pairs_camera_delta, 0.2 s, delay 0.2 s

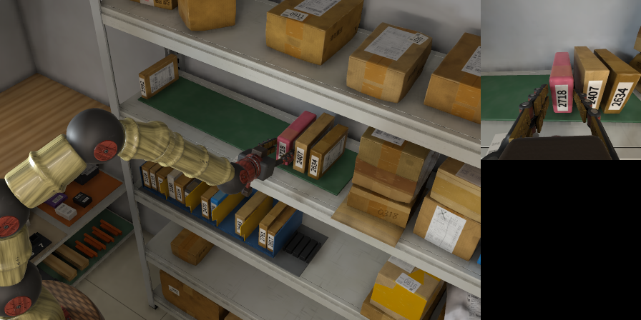R 119 -29 1589, 51 -27 81, 84 37 -40, 51. Base. Camera 1483, 0 -75 -67

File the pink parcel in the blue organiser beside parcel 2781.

position x=+3 y=-1 z=+4 rotation rx=+0.0 ry=+0.0 rz=+0.1 | base forward=+0 left=+0 turn_left=+0.0
